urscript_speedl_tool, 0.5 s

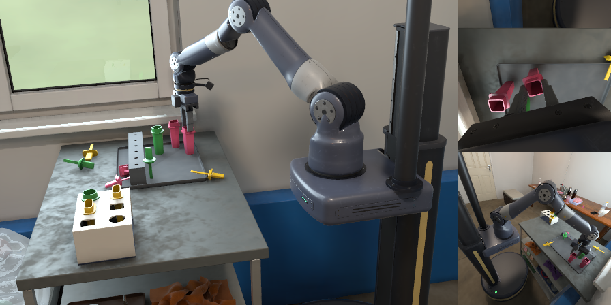R -167 579 1740, 0 100 0, 45 0 -89, 31. Base. Camera 683, -2 36 93, 100 4 0

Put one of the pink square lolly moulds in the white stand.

speedl(in_tool([-0.010, 0.011, -0.051, 0.00, 0.00, -0.03]), a=5)
rq_move(207)
set_base([0.000, 0.000, 0.000])
